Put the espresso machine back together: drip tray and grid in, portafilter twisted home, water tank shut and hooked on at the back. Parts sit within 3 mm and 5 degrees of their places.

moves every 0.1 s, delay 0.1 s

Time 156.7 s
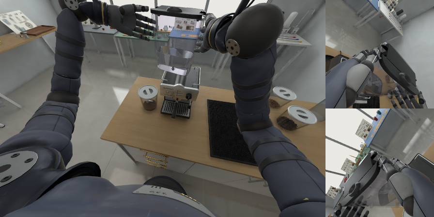C553 R516528351423507564561541568031t556604575i527644596m504655600r482646597l460621588e578583295 L490528365594508468473460413030t555396575i527356597m504346601r483355597l461380588e408577316 E514552

Rr500496504
Rr500500499 Lm506528522
hold
Rr500501498
Rr500501497 Lm505528523
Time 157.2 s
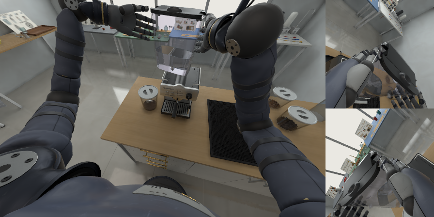C553 R516528351423507564561541568030t556604575i527643597m504654602r482644599l460621587e578583295 L490528365594508468473460412030t555396575i527356597m504346601r483355597l460379588e407577316 E514552

Rr500501497
R487497500i503494506m503472522r500501497 L513496489
R494497510504488502500r500501497 L518496498500508496500i501507507
R502496522504487502500r500501496 L524496508500506496500
R509496532504486502500i503494506r500502494 L531497517500505496500
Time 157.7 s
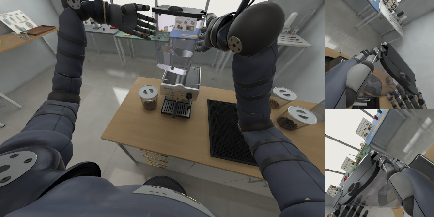C553 R518528355422508562559541569030t556604575i527643597m504654602r482644599l460621587e579583295 L491528368595508470475460412030t555396575i527356597m504346601r483355597l460379588e409577317 E514552

R514497538504485502500r500502495 L535497524500505496500
R515498541504484502500i503495506r500500501 L537497526501504496500
R514496541504484502500r500498504 L537496525501503496500m505528522
R513495539504485503500r500498504 L536496523501502496500
R512494538504485503500m503471522 L536495523501502496500
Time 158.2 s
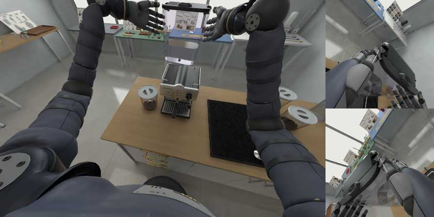C553 R531528376415508553551541576030t556604575i527643597m504654601r482645597l460622587e584581293 L503528387597508479484459410030t555396575i527357597m504346601r483355597l460379588e420572323 E514552

R512494539503485502500i503494506 L536495524501503496500i502506506
R513495539503486503500 L536495525501503496500m506528521
R511502536504486503500l500502497 L536502524501503496500
R508509532504487503500m504473521 L534509521501503496500i502505505m506527520
R499520520503489503500i504496504 L527522509501504496500m505526520l500501500
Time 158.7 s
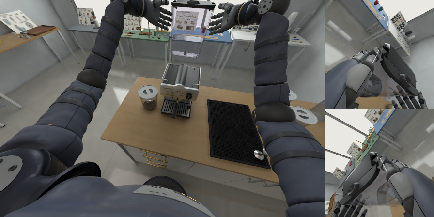C553 R545531398409507542541541581029t556604575i527642599m504652603r482645598l460622587e585571296 L515531406599508489493459409028t555396575i527358599m505348603r483355597l460379588e435565329 E514552

R490531507 L519532497
R484538498i503497503m503474521 L514538491i501504504l500501500
R482537495i503497503 L513537488i501503504l499496495
R482538495i503497503m503474521 L513538487i501503503m505525519
R484538495 L514539488i501502503
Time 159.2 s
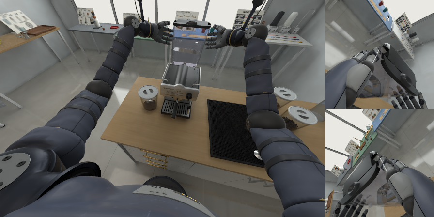C553 R548552402409507540540542582030t556604575i527643597m504654602r482645598l461621587e584580294 L518552410599507492496459409029t555396575i527358599m505348603r483355597l461381590e438576327 E514552

R484539495m504473521 L514539489i501503503m505524519
R484537495i502497503 L513538488i501503503
R483534495 L513535488i501505505
R482531494i502497503 L513532487i501502502
R482527494 L513528487
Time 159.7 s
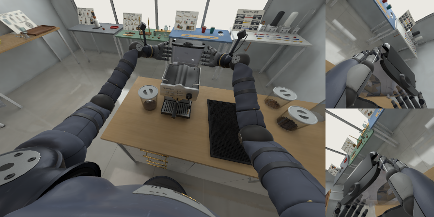C553 R548575401409507540540542582030t556604575i527643597m503654602r482645598l461621587e582593287 L518575409599507492495459409029t555396575i527357598m504347602r483355597l460380588e436589321 E514552

R482524494 L513526487
R483522494m505473521 L513523487m505525521
R483521494 L514521487
R482516495i502497503 L514517487i501503503
R483512495m506473521 L513514487r500500499
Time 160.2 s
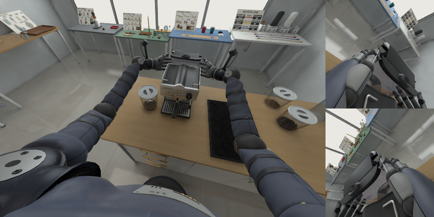C553 R547591400409507541540542582030t556604575i527643597m503654602r482645598l461621587e580601283 L517591407599507492496459409031t555396575i527356596m504345600r483354597l460380588e437597317 E514552

R483505496 L513506488
R484498496 Lr500501501
L514494490i501504505m506527523
Lm506528523
Ri501497503 Li501505505
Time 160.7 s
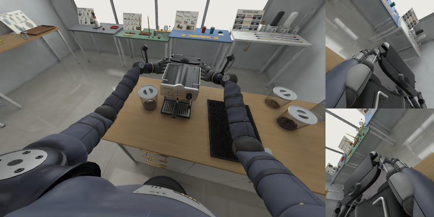C553 R547596400409507540540542582030t556604575i527643597m504654601r482645598l461622587e579604281 L517596407599507492496459409031t555396575i526356596m504345600r483355597l460379588e437600315 E514552

Rm506472522 L514493490
Ri501497504 Lm506528523
Ri501496504 Li502505505m506529523
Ri501497504 Li502505506
L514494490i502506506
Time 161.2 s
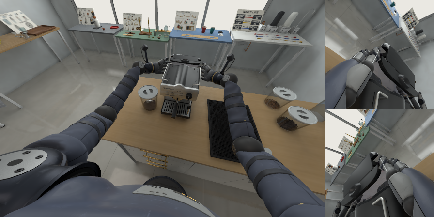C553 R547596400409507541540542582030t556604575i527643597m504654601r482645598l461622587e579604281 L517596407599507492496459409030t555396575i527357596m504345601r483355597l460379588e437600315 E514552

R483493496502491503500 L515494488499508497500i501505506m506530523
R483493495500490503500m507472522 L516494487497507497500i501504505
R483492494499490503500i501497503 L516494485497507497500i501504505
R483492494499490503500i501498503 L515495484498507496500
R482493493i501497503 L514495484499508496500i501504504
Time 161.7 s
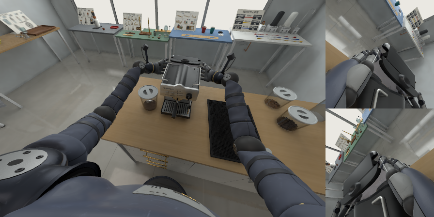C553 R547596399408509539539545580031t556604575i527644596m504654601r482645598l461622587e580603281 L517596406600508494498455411030t555396575i527357597m505346601r483355597l460379588e436600314 E514552

R482493492502491504500 L513494484m505529522
R481493491i500496504 L513493484
R481492491m506471522 L514494484
R481494492 L514495484
R482495492l499501498 L515497485l499499498
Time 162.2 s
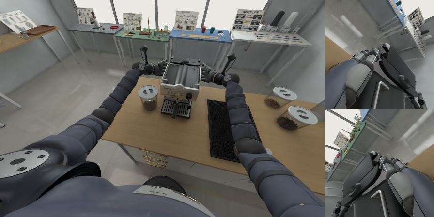C553 R546596396408509539538546580031t556604575i527644596m504654601r482645598l461622586e581605280 L517596403600508494499454411030t555396575i527357597m505346601r483355598l461378587e434602313 E514552

R482497494 L515498486l499499498
R482499496m506471523 L515500487i500503503l499499498
R482501496 L515502488m504529522l498499497
R482501496l498501497 L515503488
R482501496l498501497 L515503488m503529523l497499497
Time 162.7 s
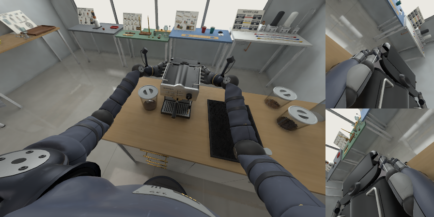C553 R546599395408509538538546580031t556604575i527644596m505654601r482645598l461622586e580606278 L517599402599508494498455411030t555396575i528357597m506346601r483355598l461377586e433603311 E514552

R482500496l498501497 L515502488l497499497
R482498496i500496505m506470523l499501496 L515499488l498498496
Ri499496505 Li499503504m502530523l498498495
Rl499501496 Ll498497494
Ri498496504m504470523l500500501 Ll498497493
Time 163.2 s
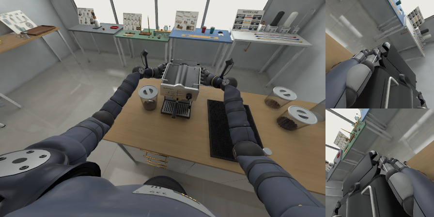C553 R546601395408509538538545580031t556604575i529644596m506654601r482645598l460623583e580607278 L517601402599508494498455411031t555396575i528356596m506345600r483355597l459377585e434604311 E514552

Ri497495505m503470523 Ll499496494
R482494497i497496504 L515494489498508496500i498504504m501530523l501499498
R482491497500491504500 L515492489r499500500l501500500
R482490497i497496505m503470523 L515491489498509496500
R482489497500491504500m503470523 L515491489498509496500m501530524l500499499
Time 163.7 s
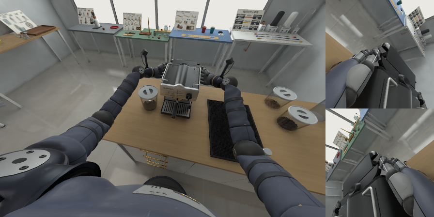C553 R546600395408510538538547580030t556604575i527644596m505654601r482645598l460623585e580606278 L517600402600508494498454411031t555396575i527356596m505345600r482355597l459376584e433604311 E514552

R482490496 L515491488498508496500i499504505l501500500
R482491495501492505500 L515492488498508496500
R482492495501492505500i499496504 L515492488498508497500i500505506r501501501
R482491496500491504500m505470523 L514493488498508496500i501505506m503531524
R481493496i499496504 L514495488i501505505r501501502
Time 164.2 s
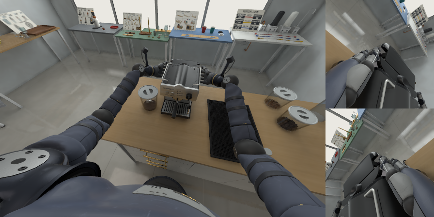C553 R546599395408510538538549579031t556604575i526644597m504654601r482645598l460623585e580606278 L517599402599509494499451413031t555396575i525356596m504345600r482355597l460376584e433603312 E514552

R481496495502492504500i500495505 L515497488499508496500l500501501
R481498495 L515498488i501505505l500502502
R482498496 L515499488r501503503l500501501
R482497496 Li500505505r500504504
Lr500503503
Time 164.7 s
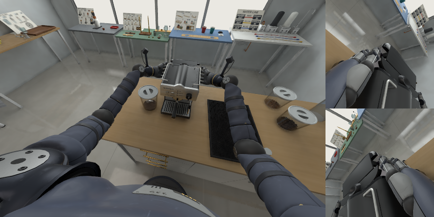C553 R546600396408510538538549579030t556604575i528643597m506654601r482645598l460623585e580605279 L517600402599509494499452413030t555396575i528357597m506346601r483355598l461377585e434603312 E514552

Li499505505m500530523r499500499l499501501
Ri497495506m502470523 Li499505506m499529523
R483496496 L514497488i498504505
R490496495e501494505 L508497490i498505506
R498495494i497495505m501470523e510492503 L499497493i498505505m499529523
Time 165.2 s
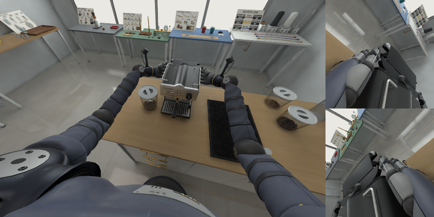C553 R546600395408510538538548579030t556604575i528643597m506654601r482645598l460623585e580606279 L517600402599509494499452412030t555396575i528357597m506346601r483355597l460377585e434603312 E514552

R507494492e513492502 L491495496
R515491490501493502500i498498502m500474519 L483492497499507498500m498526519
R524485487501491498500i501503497m500477515 L473486499501509502500i500497497m498521514l500499499
R533480486500489493500i502504496e518481506 L464481503504510506500i501495495m500511507
R541478488500489489500i502504496m499505497 L459479508505511509500m500492495
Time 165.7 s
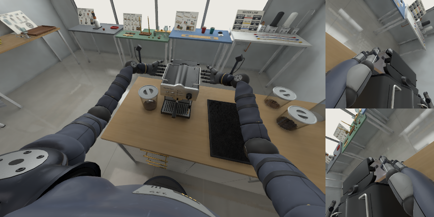C553 R556596392405512529531547582015t556604575i525640600m506626623r482645598l460623585e588602280 L506596404598511484491453412015t555396575i526360600m504373622r482356597l460377585e431600315 E514552

R543478490500489487500m499521486 L458478510505511512500m500478484
R542477489500489486500m498523484 L458477509506511513500m500481485
R539477488500490487500m499515488 L460477507506511512500m500486487
R530481489500492490500m499510491 L469481504505508509500m500493493
R520488493500494493500m500506494 L479487502504505506500
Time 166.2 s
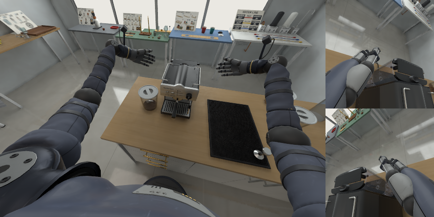C553 R578585385407534511525541588028t556604575i527644597m504648607r482645598l460623585e600586283 L483585407589533468483459410028t555396575i527357597m504349605r482356597l460377585e425582323 E514552

R510495497500497496500 L489495502502503504500
R503498500
Rm500500499
Rm500500499
Rm500499500
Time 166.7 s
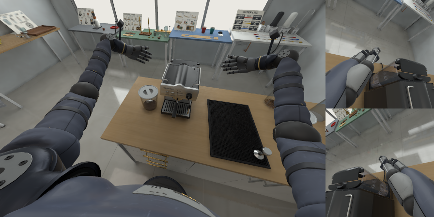C553 R582583384408539507524540589029t556604575i527644597m504650606r482645598l460623585e602580284 L479583408586538466482460410030t555396575i527357597m504347602r482356597l460377585e425576325 E514552

Rm500504495
R499500500
R499501500m500505494
hold
R500500500
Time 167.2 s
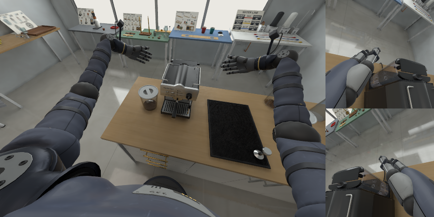C553 R582583384408539507524540589029t556604575i527644597m504650606r482645598l460623585e602581284 L479583408586538466482461410030t555396575i527357597m504347602r482356597l460377585e425576325 E514552

Rm500499500
Rm500503496
hold
hold
hold
hold
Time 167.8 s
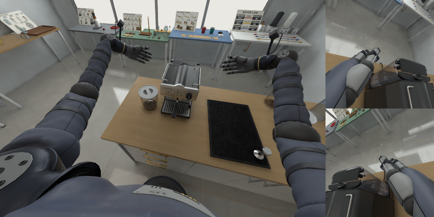C553 R582583384408539507524540589028t556604575i527644597m504650606r482645598l460623585e602581284 L479583408586538466482461410030t555396575i527357597m504347602r482356597l460377585e425576325 E514552

Rm500499500
Rm500503496
Rm500504495
hold
hold
hold
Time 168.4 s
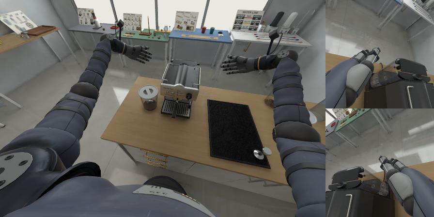C553 R582583384408539507524540589028t556604575i527644597m504650606r482645598l460623585e602581284 L479583408586538466482461410030t555396575i527357597m504347602r482356597l460377585e425576325 E514552

hold
hold
hold
hold
hold
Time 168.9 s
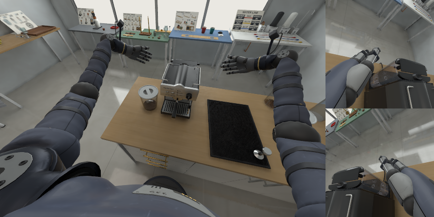C553 R582583384408539507524540589028t556604575i527644597m504650606r482645598l460623585e602581284 L479583408586538466482461410030t555396575i527357597m504347602r482356597l460377585e425576325 E514552

done
